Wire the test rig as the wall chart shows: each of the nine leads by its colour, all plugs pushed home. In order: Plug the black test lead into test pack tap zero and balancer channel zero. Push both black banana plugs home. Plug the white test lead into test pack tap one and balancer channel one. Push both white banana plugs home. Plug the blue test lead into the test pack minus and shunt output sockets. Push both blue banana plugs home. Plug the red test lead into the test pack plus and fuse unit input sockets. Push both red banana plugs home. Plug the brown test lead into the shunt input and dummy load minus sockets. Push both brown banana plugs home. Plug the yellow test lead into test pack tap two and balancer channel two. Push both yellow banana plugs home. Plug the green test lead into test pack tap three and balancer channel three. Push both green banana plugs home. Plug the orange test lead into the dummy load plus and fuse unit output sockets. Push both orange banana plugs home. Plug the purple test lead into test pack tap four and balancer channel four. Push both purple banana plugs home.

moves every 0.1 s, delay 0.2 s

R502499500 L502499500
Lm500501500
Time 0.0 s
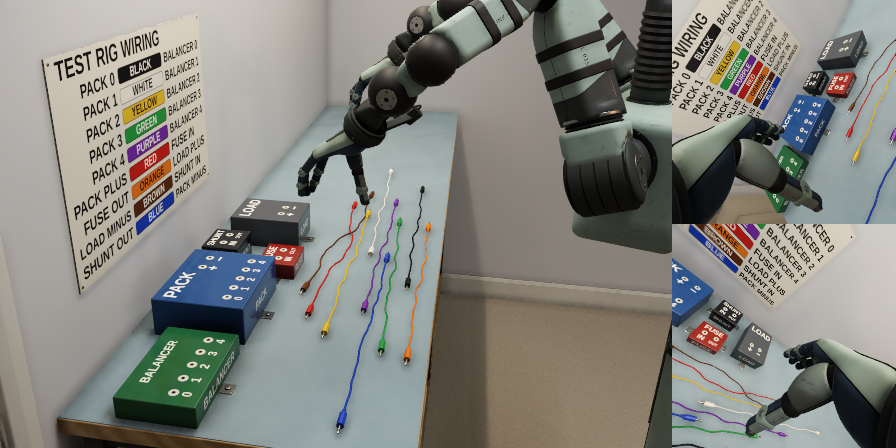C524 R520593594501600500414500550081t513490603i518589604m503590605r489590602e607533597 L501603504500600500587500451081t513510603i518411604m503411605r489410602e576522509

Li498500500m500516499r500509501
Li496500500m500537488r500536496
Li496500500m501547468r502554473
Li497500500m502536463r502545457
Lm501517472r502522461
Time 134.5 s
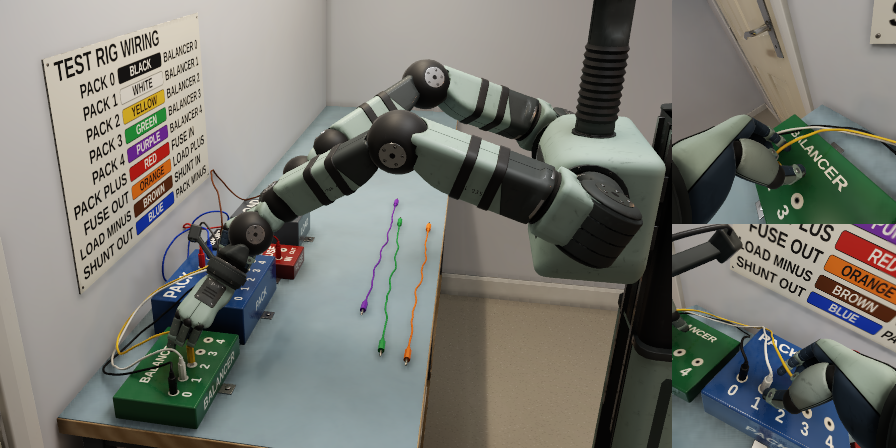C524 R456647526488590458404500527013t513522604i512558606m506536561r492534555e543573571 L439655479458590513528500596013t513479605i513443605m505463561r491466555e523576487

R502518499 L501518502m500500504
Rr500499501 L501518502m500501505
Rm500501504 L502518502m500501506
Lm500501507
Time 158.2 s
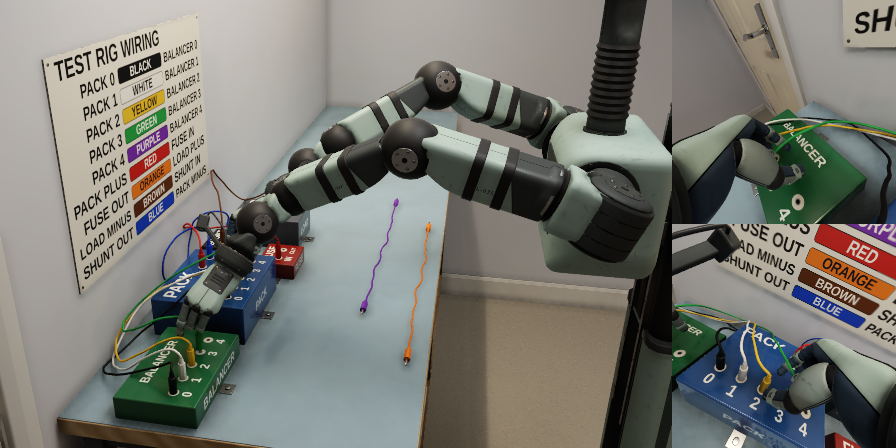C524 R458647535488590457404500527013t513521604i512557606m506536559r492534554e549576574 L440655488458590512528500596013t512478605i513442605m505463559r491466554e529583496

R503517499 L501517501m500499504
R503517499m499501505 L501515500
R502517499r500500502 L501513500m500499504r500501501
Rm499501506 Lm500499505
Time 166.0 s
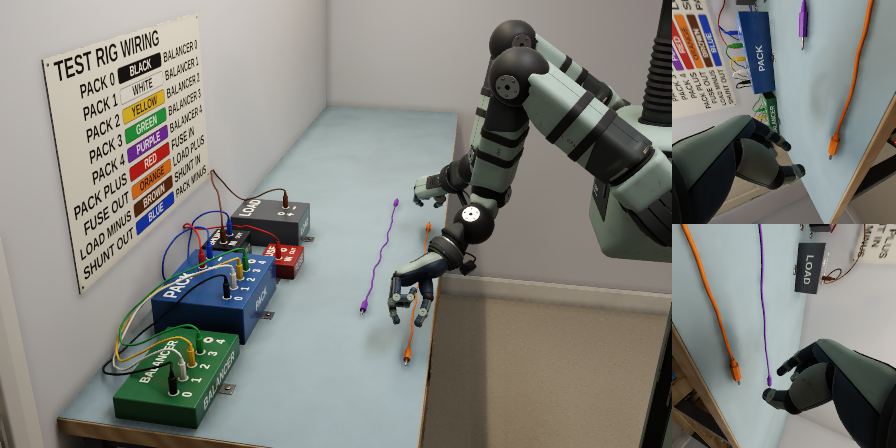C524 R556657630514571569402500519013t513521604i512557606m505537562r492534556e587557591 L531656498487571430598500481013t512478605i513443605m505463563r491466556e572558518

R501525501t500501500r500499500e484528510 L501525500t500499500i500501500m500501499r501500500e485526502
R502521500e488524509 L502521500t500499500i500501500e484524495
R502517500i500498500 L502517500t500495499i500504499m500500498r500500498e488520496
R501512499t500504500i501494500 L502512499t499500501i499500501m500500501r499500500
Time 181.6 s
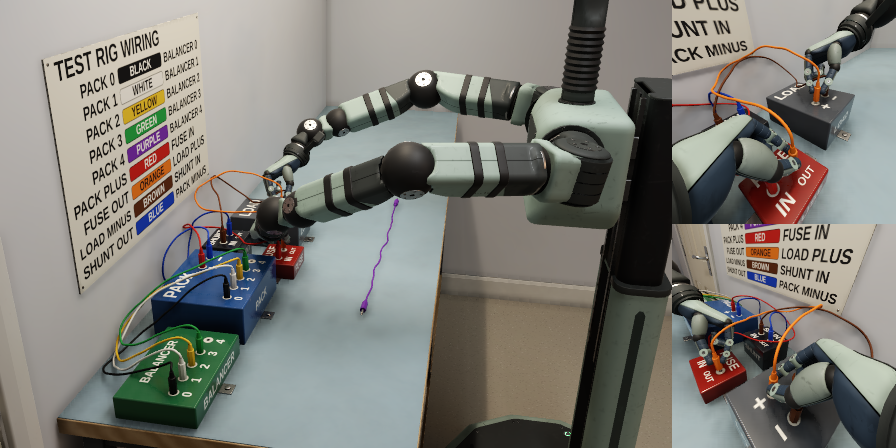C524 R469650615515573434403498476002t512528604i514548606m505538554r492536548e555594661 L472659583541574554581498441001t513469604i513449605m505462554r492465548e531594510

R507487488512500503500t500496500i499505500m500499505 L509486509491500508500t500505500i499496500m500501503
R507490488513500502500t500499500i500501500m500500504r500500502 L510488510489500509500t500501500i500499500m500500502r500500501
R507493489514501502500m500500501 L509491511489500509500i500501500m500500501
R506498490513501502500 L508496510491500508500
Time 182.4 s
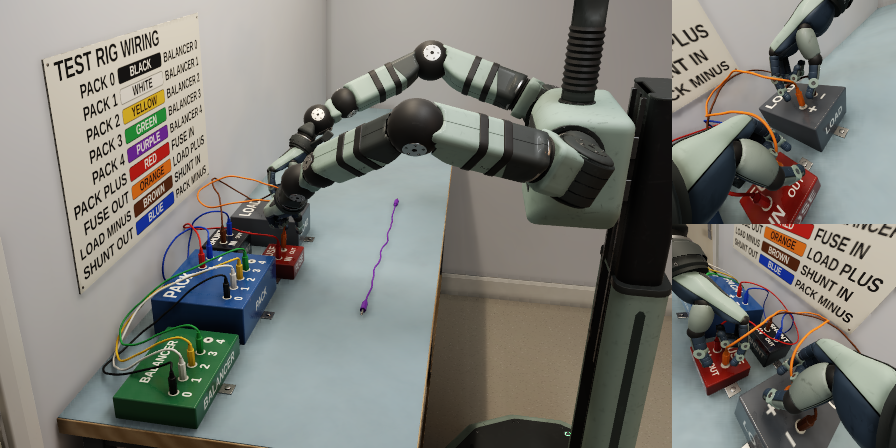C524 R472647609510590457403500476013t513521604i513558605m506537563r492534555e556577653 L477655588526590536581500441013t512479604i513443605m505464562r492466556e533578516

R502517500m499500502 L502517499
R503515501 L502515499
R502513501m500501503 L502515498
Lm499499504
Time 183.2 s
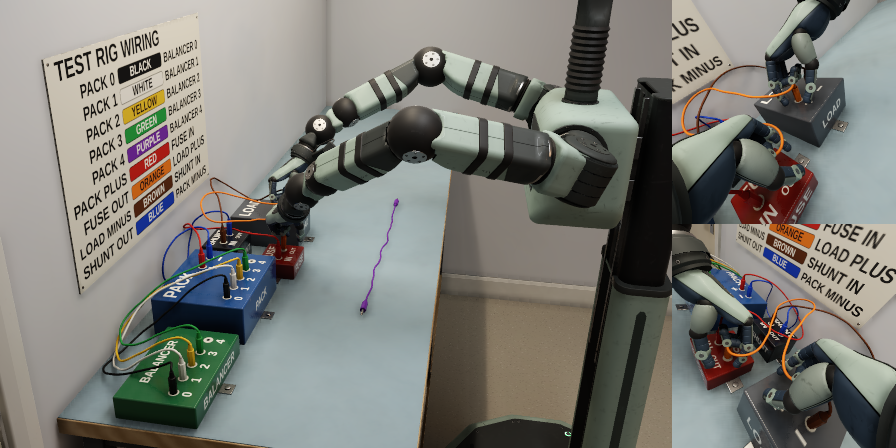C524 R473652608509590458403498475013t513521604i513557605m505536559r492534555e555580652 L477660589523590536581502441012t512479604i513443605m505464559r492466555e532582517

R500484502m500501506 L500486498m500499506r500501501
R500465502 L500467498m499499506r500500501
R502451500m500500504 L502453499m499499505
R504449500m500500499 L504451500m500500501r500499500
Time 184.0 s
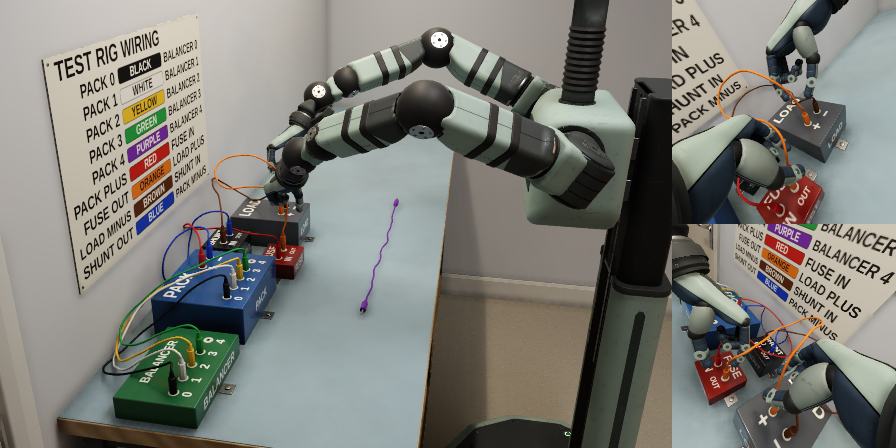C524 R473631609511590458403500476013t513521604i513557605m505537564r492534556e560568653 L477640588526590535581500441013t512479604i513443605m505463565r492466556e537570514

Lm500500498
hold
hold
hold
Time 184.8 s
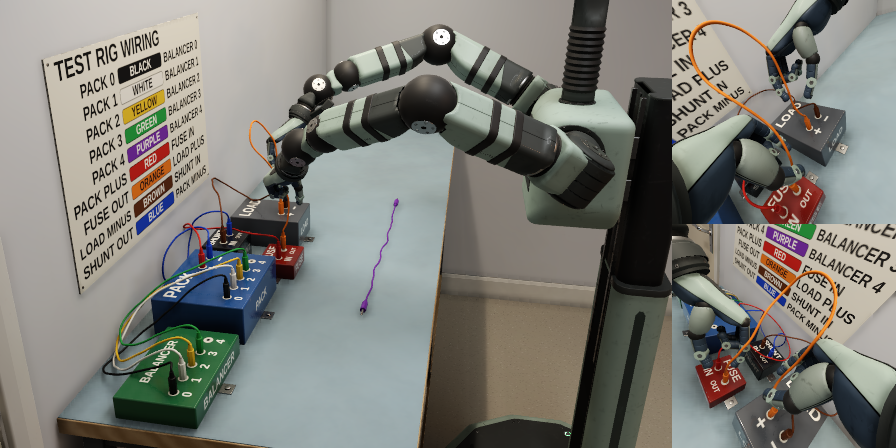C524 R473629609511590457403500476013t513521604i513557605m505536562r492534556e560567652 L477638588526590536581500441013t512479604i513443605m505463562r492466556e537569514

L501518500
L501537500
L501543499
L501534500
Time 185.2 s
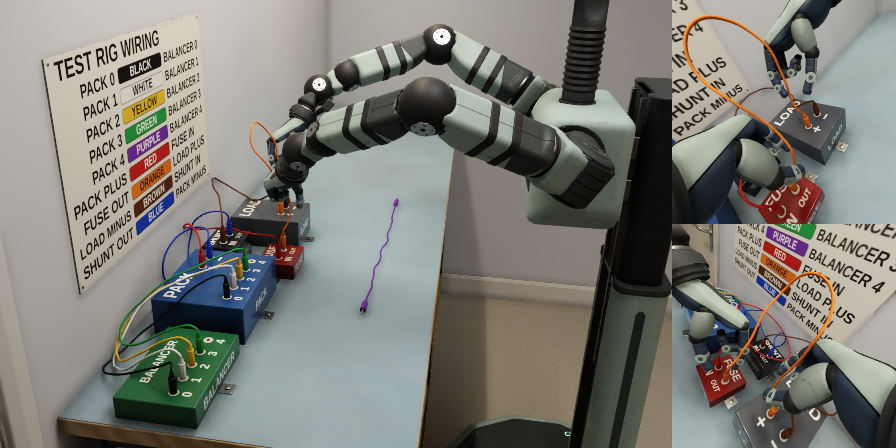C524 R473629609511590457403500476013t513521604i513557605m505536562r492534556e560567653 L477643588526590535581500441013t512479604i513443605m505463562r492466556e537570514

L502526500
L502521500
L502518500
L503517501
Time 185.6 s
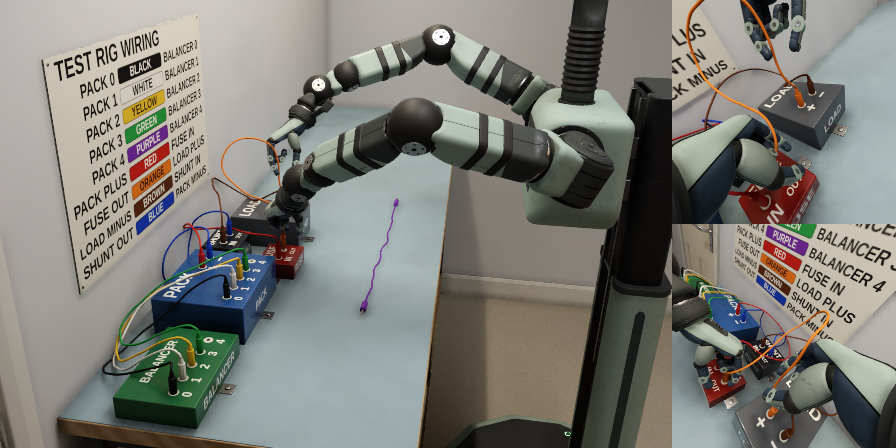C524 R473630609511590457403500476013t513521604i513557605m505536562r492534556e560567653 L477656588526590536581500441013t512479604i513443605m505463562r492466556e533578516

L503515500
L503515499
L503515498
Lm501500503
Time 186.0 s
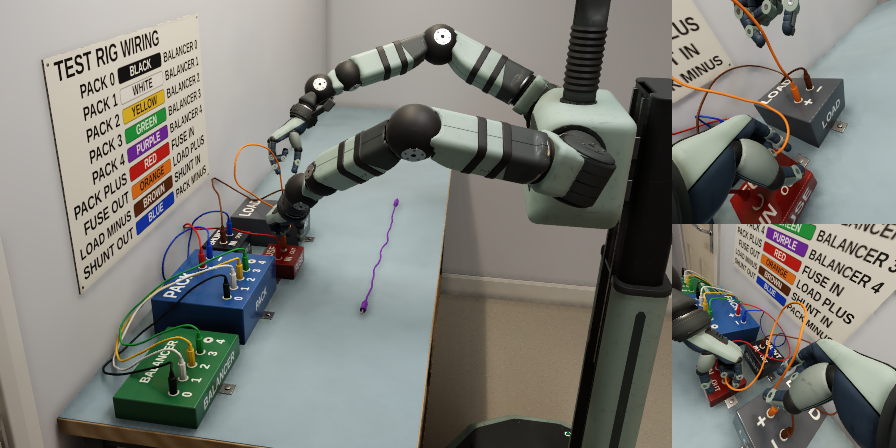C524 R473629609511590457403500476013t513521604i513557605m505536562r492534556e560567653 L477660589524590536581502441013t512479604i513443605m505463560r492466554e532581516

Lm501500505r500501502
hold
L504514497
Lr500500503
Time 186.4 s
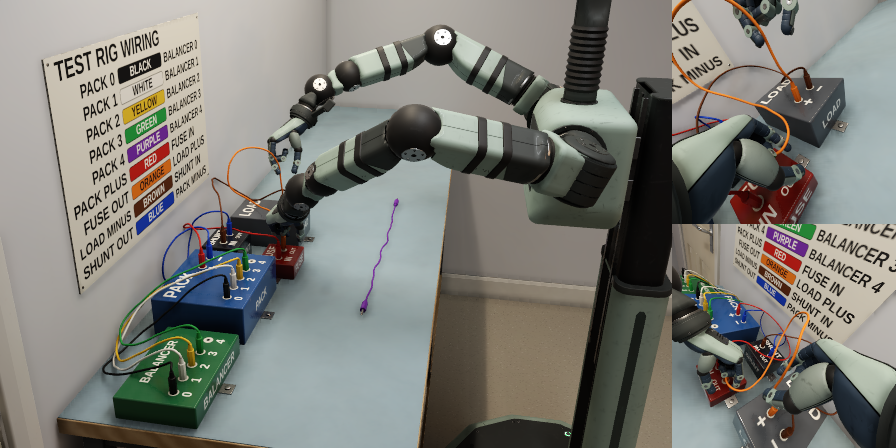C524 R473629609511590457403500476013t513521604i513557605m505536562r492534556e560568652 L477660589523590536581503441012t512479604i513443605m506464559r492466554e532581517

Lm499499506
L504515497
L504516497m499499507r500500504
hold
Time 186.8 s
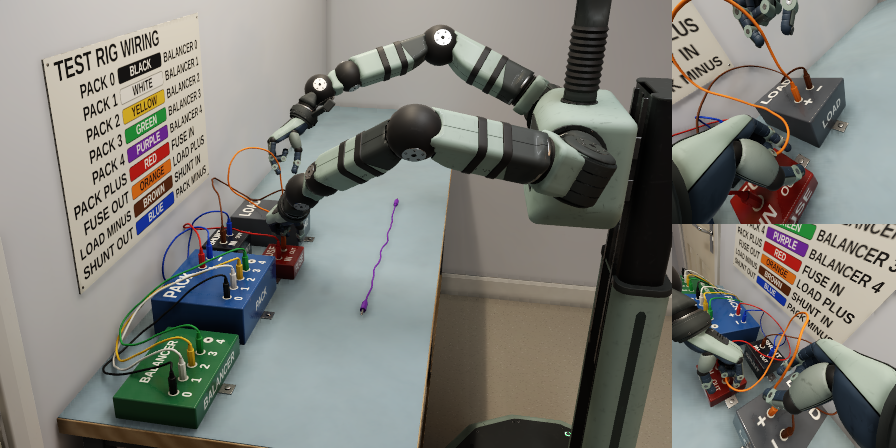C524 R473629609511590457403500476013t513521604i513557605m505536562r492534556e560568652 L477660589523590536581503441012t512479604i513443605m506464560r492467554e532581517

L504513498m499498506
R500500500 Lm499498506
hold
hold
hold
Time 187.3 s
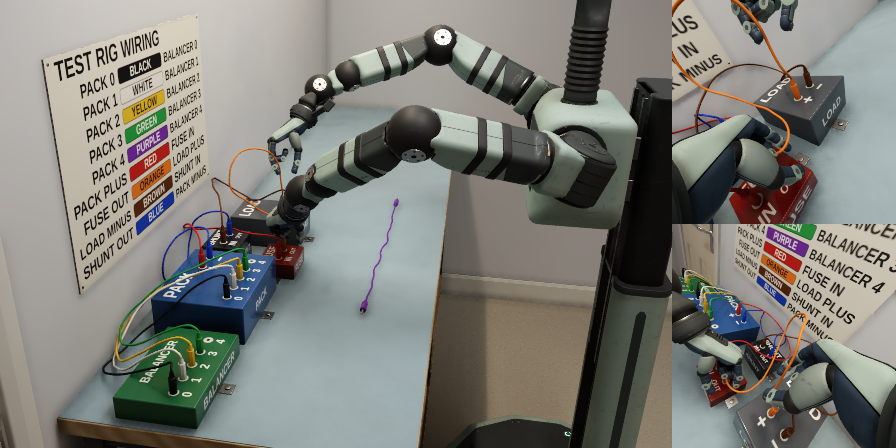C524 R473629609511590457403500476013t513521604i513557605m505536562r492534556e560568652 L477661589523590536581502441012t512479604i513443605m505464562r492467556e532582517

Lm500498505
hold
L504509499
L503497499m500498505
L502482498r500500501e503492495
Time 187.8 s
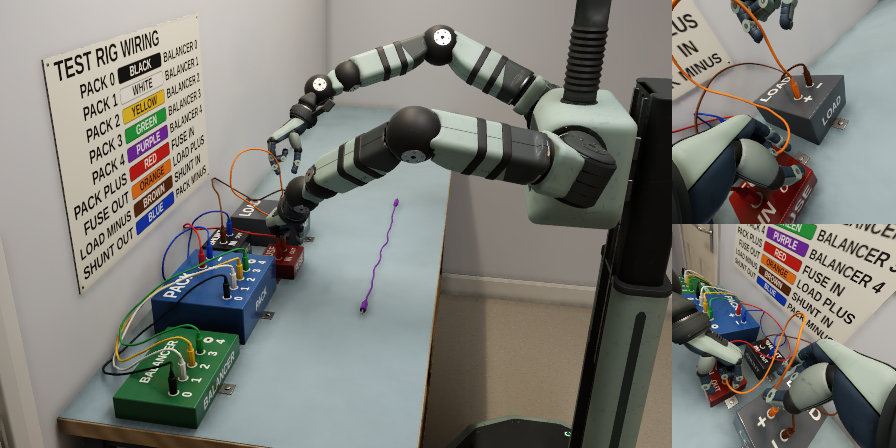C524 R473629609511590457403500476013t513521604i513557605m505536562r492534556e560568652 L477661588523590536581502441012t512479604i513443605m505464563r492467556e532582517

L501464499
L501451499r500500498
L503451500m500500499
L502459500m500501498
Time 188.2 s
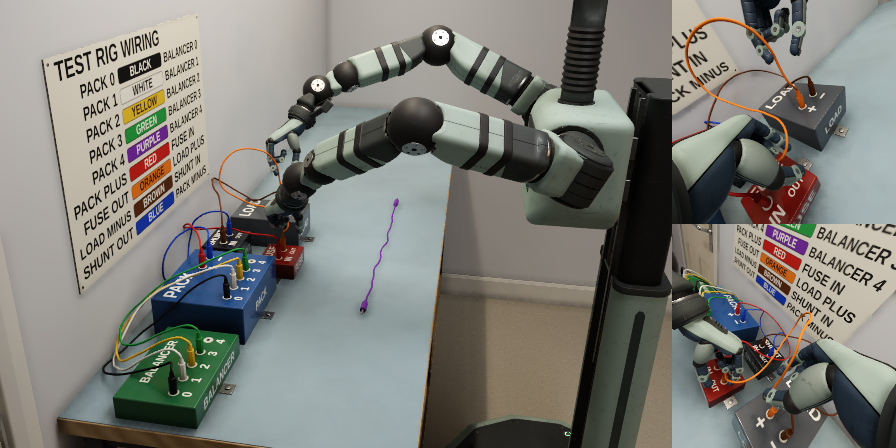C524 R472630609511590457403500476013t513521604i513557605m505536562r492534556e560567653 L477649588526590535581500441013t512479604i513443605m505462567r492467557e535574514

L501475501
Lm500501498
L501499500
Lm500500498
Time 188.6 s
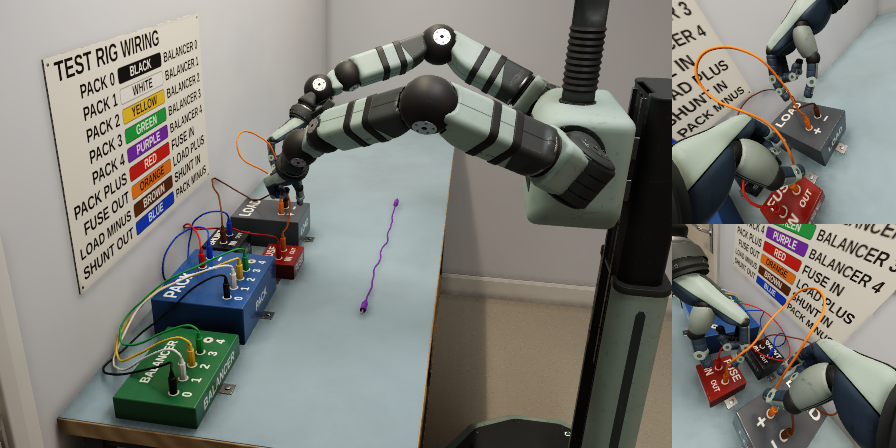C524 R473629609511590457403500476013t513521604i513557605m505536562r492534556e560567653 L477638588526590535581500441013t512479604i513443605m505463566r492467556e537569514

Lm500500498
hold
hold
hold
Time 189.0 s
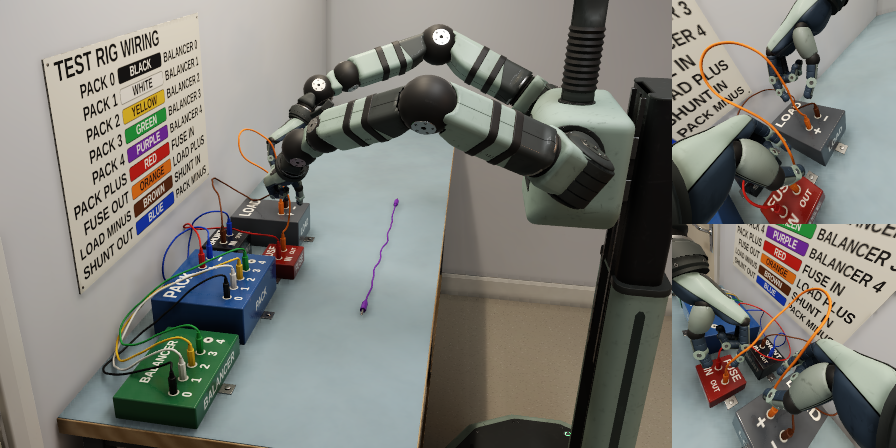C524 R473629609511590457403500476013t513521604i513557605m505536562r492534556e560567653 L477638588526590536581500441013t512479604i513443605m505463563r492467556e537569514

R513503510506502500500 L508501492494498503500
R527507521513504501500e516476505 L516504484488496505500
R539509530519506501500e523468504 L523505477483494508500
R543511534521507501500 L526506474481494509500
R544513536523507500500 L526508471479493509500
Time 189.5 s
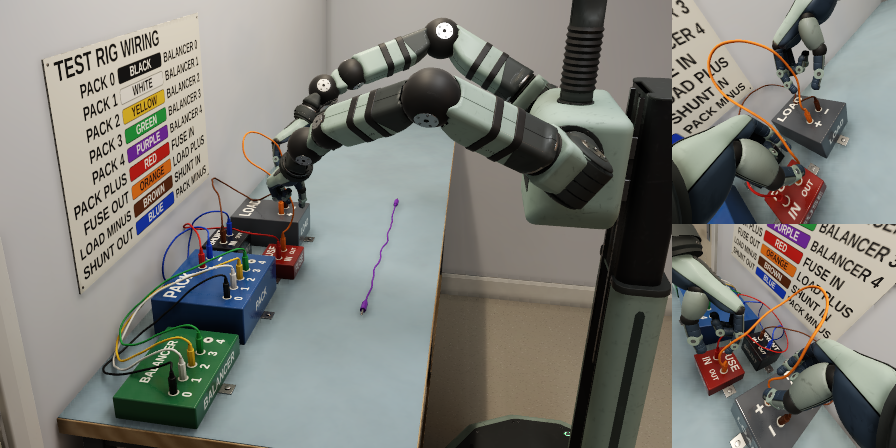C524 R477631613510593465402502478013t513522604i513557605m505536562r492534556e564562654 L480639585522593529582498444013t512479604i513443605m505463563r492467556e540564513

R544515537523507500500 L525510470478493509500
R545516537524507500500 L525511470478493509500
R545516537523508500500 L526510471478493509500e513483524
R546516538524508500500i499499500 L527510471478492509500
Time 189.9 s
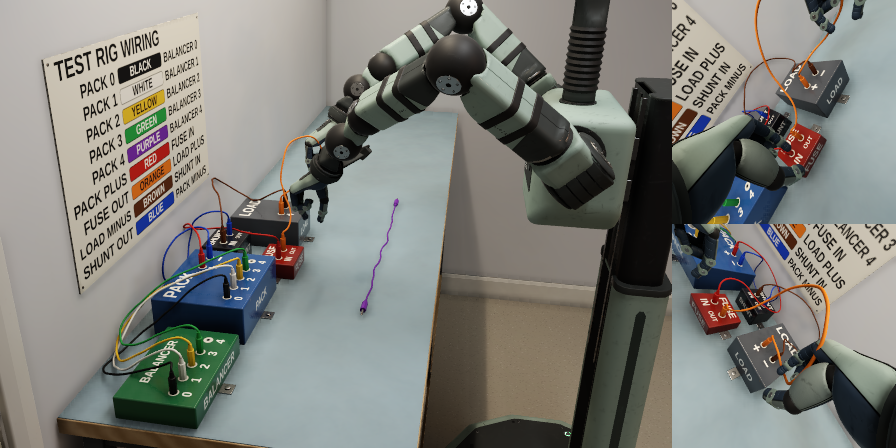C524 R495637629506600495401506489013t513522604i513558605m505536562r492534556e574549652 L490643572508600502588494453013t512479604i513443605m505463563r492467556e548552516

R545516537524507500500 L527511471478492509500
R544517537523507500500 L526512471478493509500
R544518538523508500500i500496500 L525512472479493509500
R546519541522509499500i499485499 L524511474480493509500
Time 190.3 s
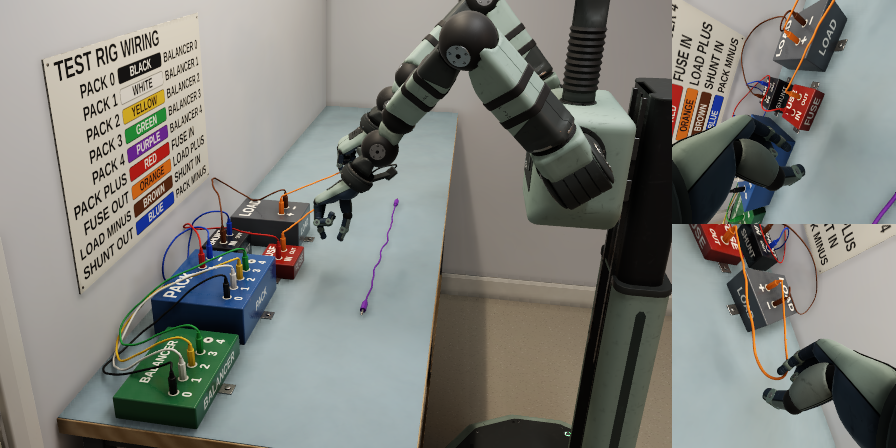C524 R513643645506596528400506501014t513522604i512560606m505536562r492534556e580542644 L500647559496596472593493465013t512479604i513443605m505463563r492467556e553546528

R548519545521510498500i496468499 L524510478482494508500
R549519548519511498500i491452500 L524509484484495507500
R504499505498500501500t500493500i484438506 L505496507500500500500 B500500500
Rt500487500i473429518
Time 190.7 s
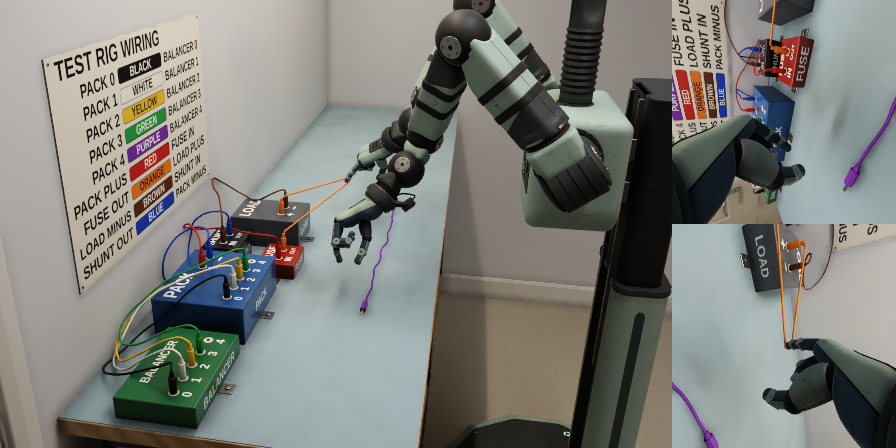C524 R524649654505585553400502507037t513522604i531605595m505536562r492534556e576543631 L508652544490584446597496475013t512479604i513443605m505463563r492467556e556547547

R496494498494502500500t500488500i476426514
Ri489438502 L501500499
hold
R510503513
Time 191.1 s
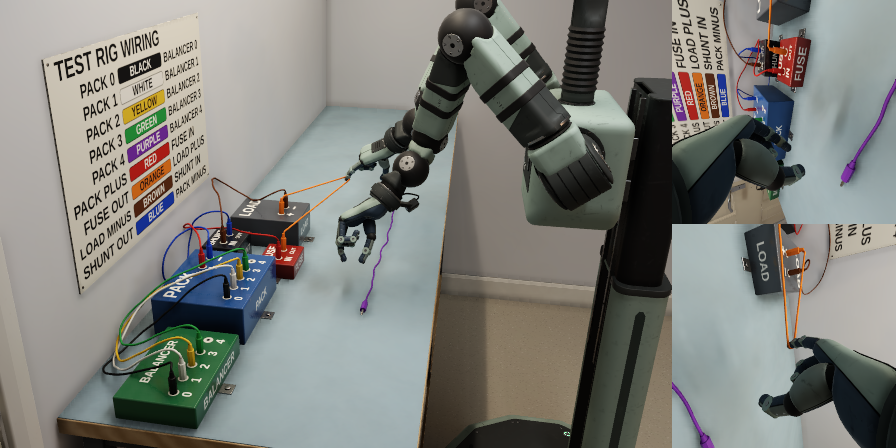C524 R523648652501586551400500502045t513510605i523598598m505536562r492534556e576543631 L508651546490584446597496475013t512479604i513443605m505463563r492467556e556547547

hold
R511503513
Ri495445498
R510503512
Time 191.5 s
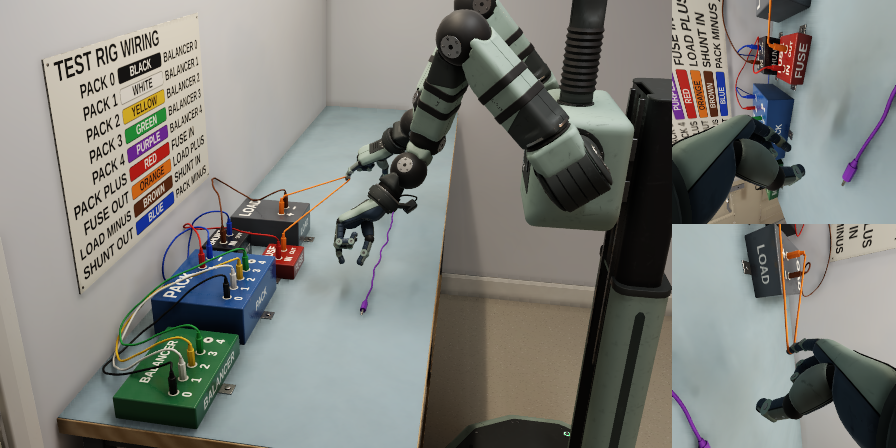C524 R522648651501586551400500501044t513508604i519594600m505536562r492534556e576543631 L508651545490584446597496475013t512479604i513443605m505463563r492467556e556547547

R510503513
R510503513
R510503513i497449497
R510503513
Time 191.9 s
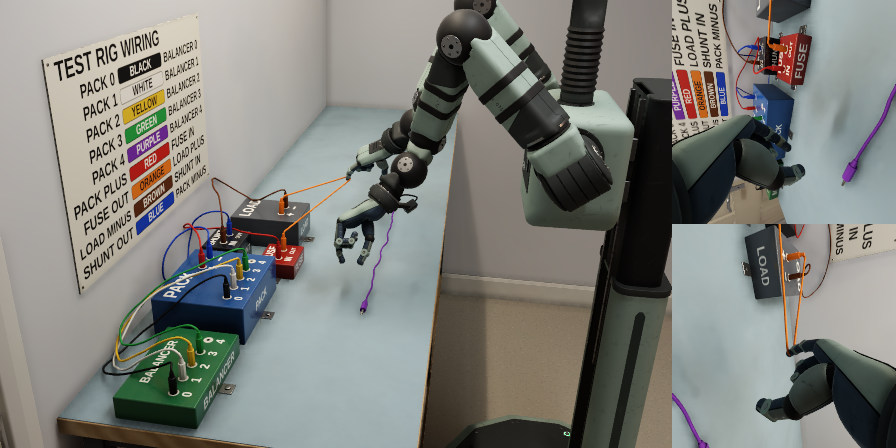C524 R521648650501586551400500501043t513508604i516591601m505536562r492534556e576543630 L508651545490584446597496475013t512479604i513443605m505463563r492467556e556547546

R510503513
hold
hold
hold
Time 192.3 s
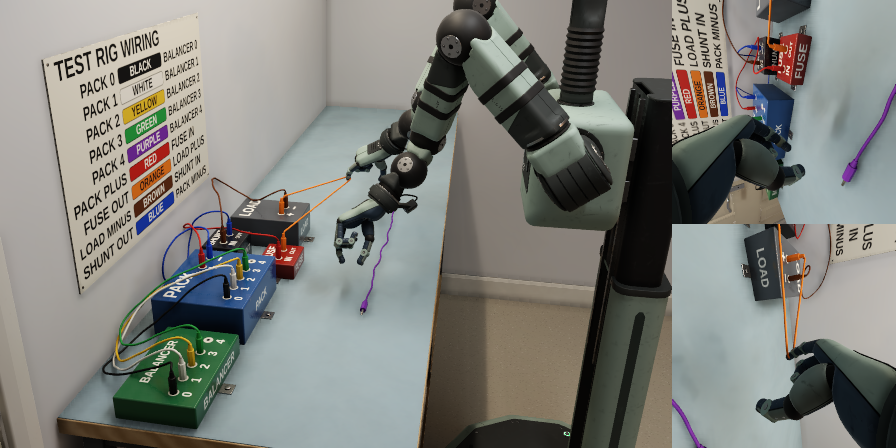C524 R521648649501586551400500501040t513508604i513586602m505536562r492534556e576543630 L508652545490584446597496475013t512479604i513443605m505463563r492467556e556547546

hold
hold
hold
hold
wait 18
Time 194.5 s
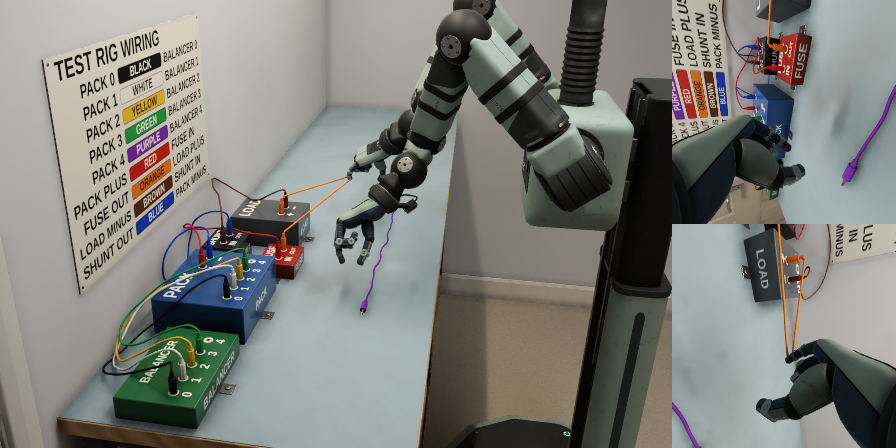C524 R520648649501586551400500501038t513508604i511582603m505536562r492534556e576543630 L508652545490584446597496475013t512479604i513443605m505463563r492467556e556547547

Ri499492499
Ri497520505
Ri497525505 L498502497
Ri499518502
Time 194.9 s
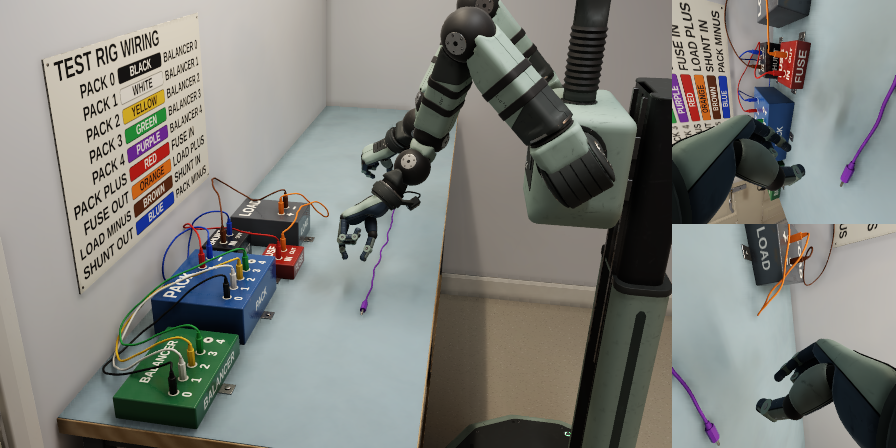C524 R525649655504585552400501506021t513508605i514547601m505536562r492534556e576543631 L509651547489583446597496475013t512479604i513443605m505463563r492467556e556547547

Ri501509501
Ri501504500
hold
hold
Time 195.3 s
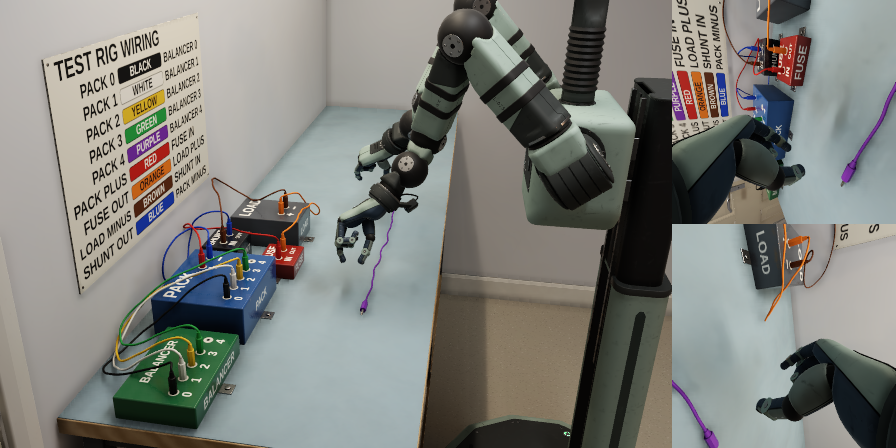C524 R523649653505585552400502507032t513508604i512570605m505536562r492534556e575544630 L508651546490584446597496475013t512479604i513443605m505463563r492467556e555547546

hold
hold
hold
R511502509504502500500t500503500i500497500 L505500496497499502500
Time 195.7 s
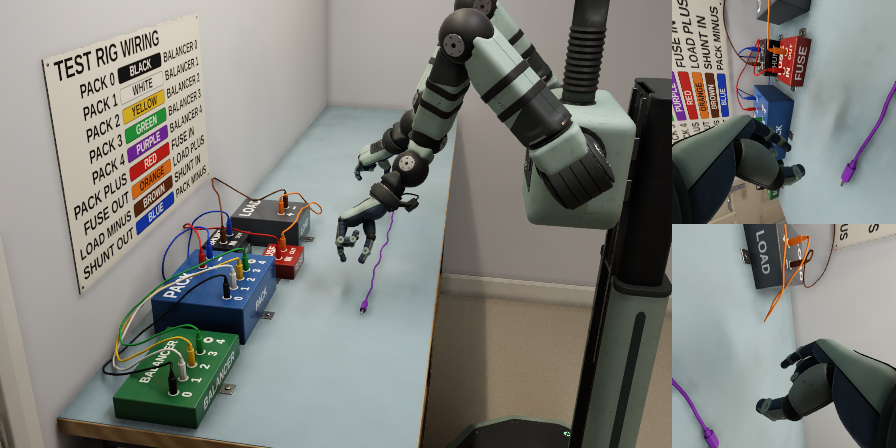C524 R523649653505585552400502507033t513508604i513571605m505536562r492534556e575544630 L508651546490584446597496475013t512479604i513443605m505463563r492467556e555547546

R520504518508504499500t500506500i500494500 L508501492494498503500
R525507523510505499500t500509500i500491500 L510502490491498504500
R525508524511506500500t500511500i500489500e486514492 L510504490491498504500e496513519
R524509523510506500500t500503500i500497500e482517499 L510506491492498503500e492516514
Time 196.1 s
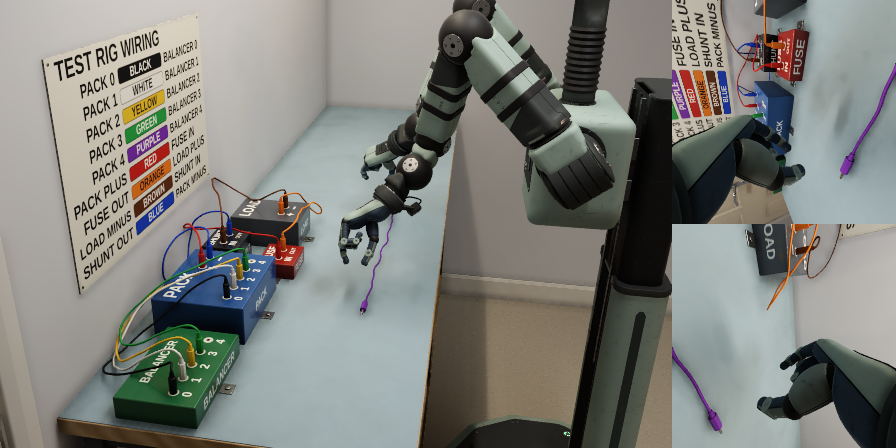C524 R528650658507582557401502510027t513512604i513567605m505536562r492534556e574545628 L510651544488580442597498477013t512479604i513443605m505463563r492467556e556548549

R521510520509505499500t500499500e482519500 L509507491493497503500e491516512
R517512516507503499500t499500500i500499500e481520501 L507509493494498502500e490518512
R514513512505502500500t500504500i500496500e482521504 L506511495496499502500e490518509
R508508507503502500500e488514505 L503507497
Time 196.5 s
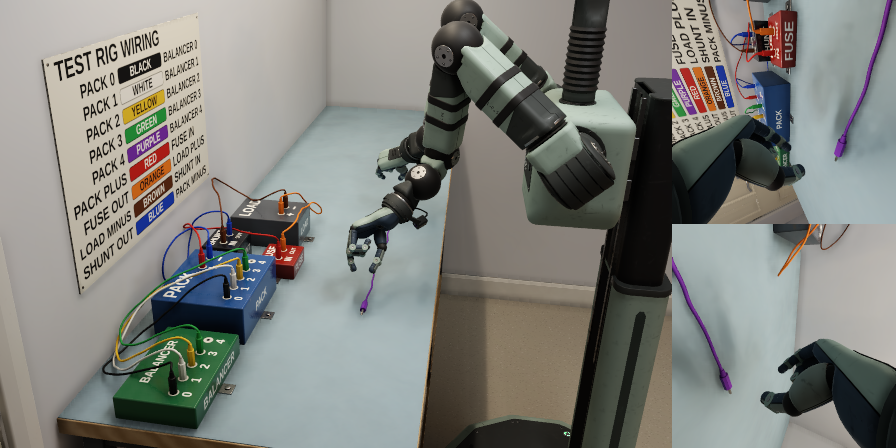C524 R537654668512573567402501518020t513517605i513562605m505536562r492534556e568551626 L514654540487573432598500481013t512479604i513443605m505463563r492467556e554554556

Rt500505499i500496499r500500499e495506503
Rt500501500i500499500r499500500
Rt500502500i500498500r500500499
Rt501506499i501494499m500500499r500500499
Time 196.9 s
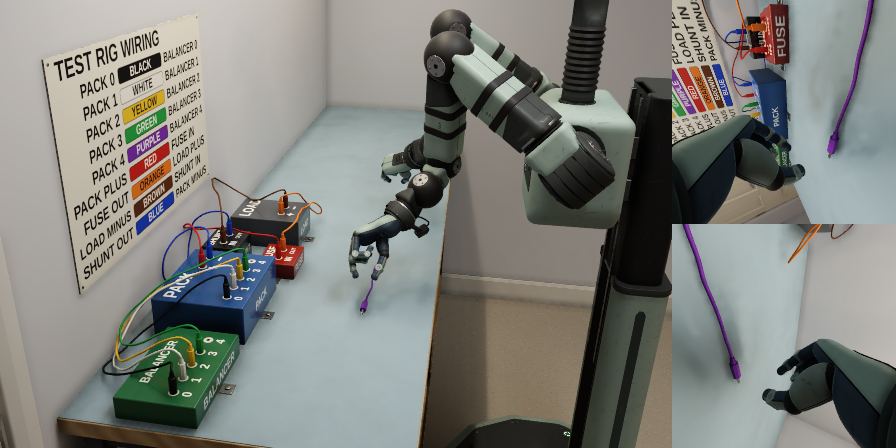C524 R540657670514571569402500519012t513522604i513557605m505536562r492534555e563556627 L514656539486571431598500481013t512479604i513443605m505463563r492467556e551558559

Rt500500501i500500501m500501500r501500500 L501500500
R500500499t500499500i500502500r500500501
R500500499i499503501
hold
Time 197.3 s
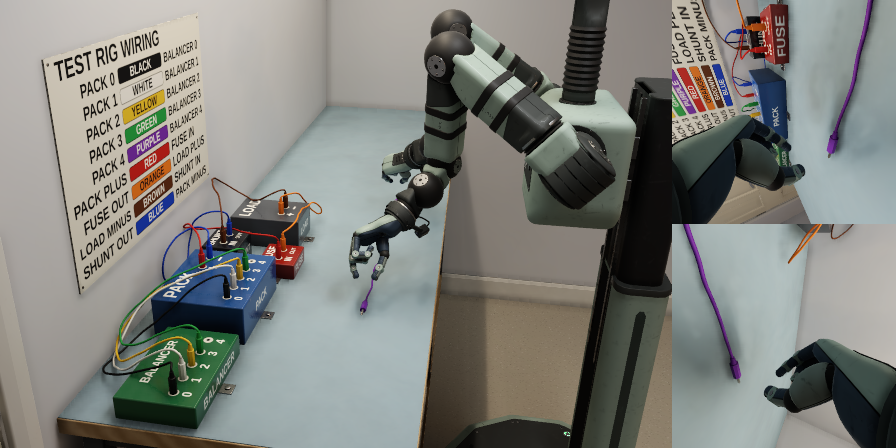C524 R540657670514571569402500519009t513524604i513555605m505536562r492534555e563556627 L514656539486571431598500481013t512479604i513443605m505463563r492467556e551558559

Rt500499500
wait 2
R501511500t500502500i500496499 L501511500i500501500
R501522501t501507499i501492498m500500499r500500499 L501523500t501495499i501505499m500500499r500500499
R501527501t500501500i500498500m500499500r500500499e481531505 L500528500t500499500i500501500r500499500e484530506
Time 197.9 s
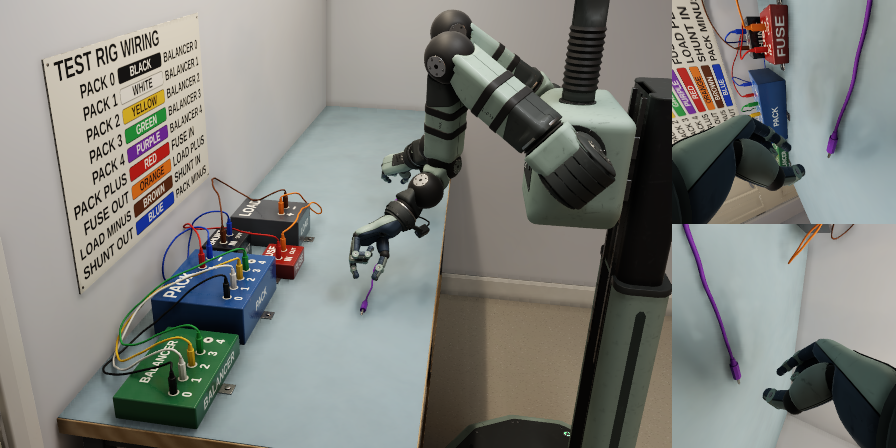C524 R540657670514571569402500519013t513522604i513557606m505537562r492534556e563557627 L515656539486571431598500481013t512479604i513443605m505463563r492467556e551559559

R500525500500499500500i500502500m500500501r500499500e484529511 L499525500t500498500i500502500e482529498
R501521500m500500501r500500501e487526509 L500521499t500494499i500506499m500500498r500500499e486525497
R502516500t500501500i500499500e491521503 L501517499t500499500i500501500m500500501r500501500
R502512500t500505500i500497500e494516500 L502512499t500497500i500503500m500500501
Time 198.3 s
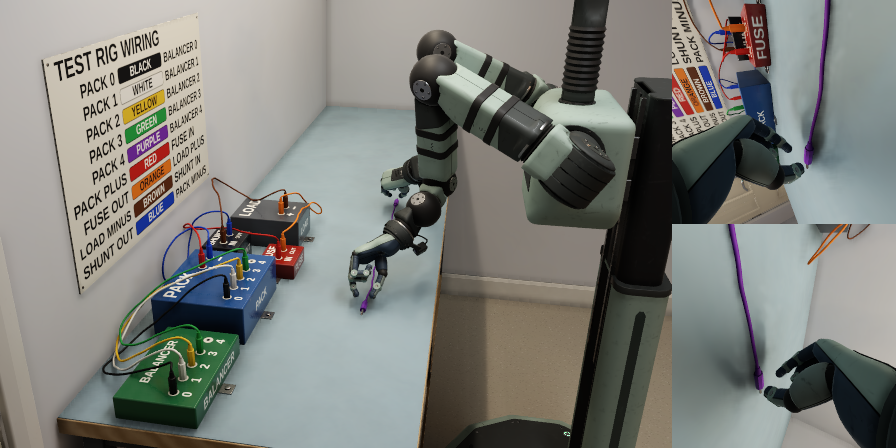C524 R540668670514571569402500519009t513524604i513554605m505537562r492533555e556567628 L514668539486571431598500481009t513476604i513446605m505463562r492466556e546569561

R502509499e496512500 L502508500i500502501r500500501
Rt500504500i500496500 L501504500t500498501
R501502499500500500500t500504500 Lt500497500i500505500
Rt501504500i501496500 Lt500496500i501506500
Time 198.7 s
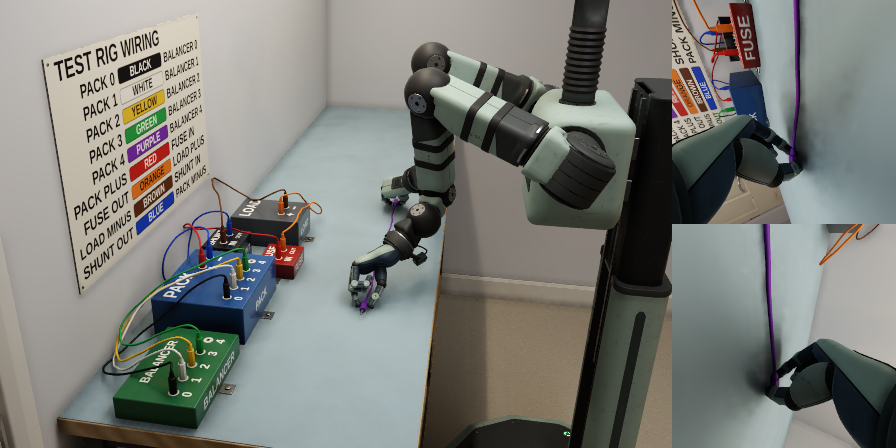C524 R540672670513571570402500519005t512527604i513553605m505537563r492534556e553574629 L514672539486570431598501481004t513473604i513449606m505463563r492466556e544575562

Rt501505500i501495500 Lt501500500
Rt500501500i500498500 Lt501495499i501506498m500500499r500500499
Rt501506498i501494498m500500499r500500499 Lt501489496i502511495m500500497r500500497
R501501500499501500500t502510496i502489496m500500497r500500497 L502501499500499499500t502485495i503514494
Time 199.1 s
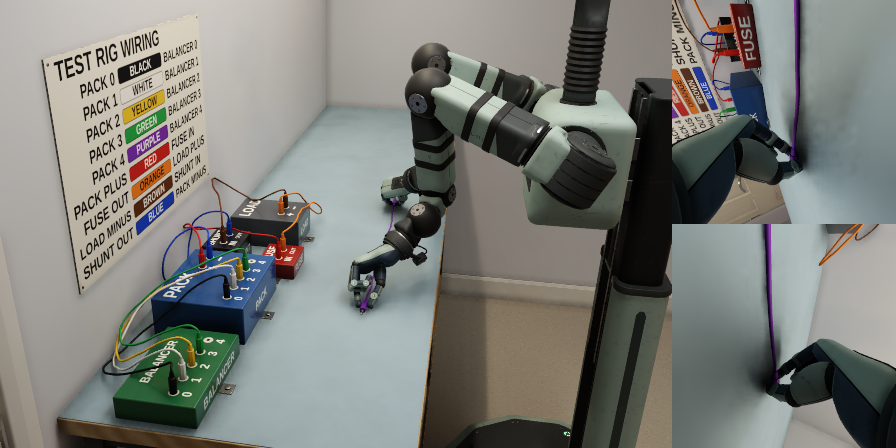C524 R540672670513570570402500518002t512529605i513551606m505537563r492534556e553574629 L514672539486570430598501481003t512473605i513451607m505463563r492466556e544575562

R501493499499505500500t502514495i503486495 L502493500500495499500t501487495m500500497
R501482498499511499500t501512496m500500497 L501482501501490499500i503516494m500500497r500500498
R500468497498516500500t501510497i502488496m500500497r500500498 L500469502503484500500t501490497i501513495r500500498
R499460494495520502500t501506498i500492497r500500498 L501460504505480500500t501494499i500509497m500500497r500500498
